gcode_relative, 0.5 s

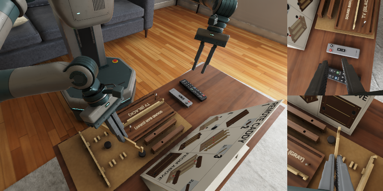R 679 -194 529, 39 15 -91, 37 -93 0, 5. L 632 257 592, 15 -40 -91, -94 -35 -1, 32. Camera 915 -307 1014, -52 44 -73, 62 79 3

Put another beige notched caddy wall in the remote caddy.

T1 G91 G1 X-1.1 Y57.6 Z-0.2 A-0.1 B0.4 C19.7 S0.0
